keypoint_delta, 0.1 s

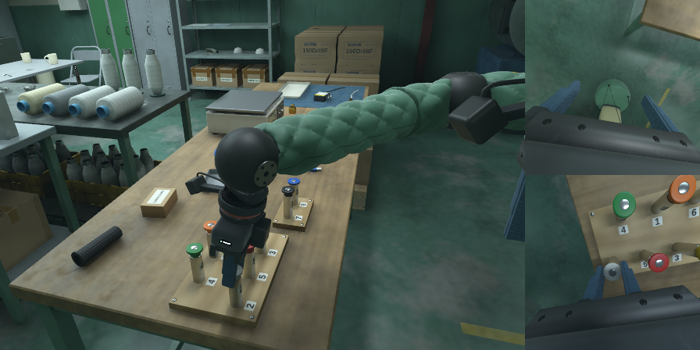R -61 410 451, -16 99 5, 29 0 96, 29. L 227 217 232, 0 100 0, 29 0 96, 110. Camera 497, -2 46 89, 100 3 0

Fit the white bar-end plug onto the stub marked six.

R500500500507499528491499473 L500500500500500500500500500
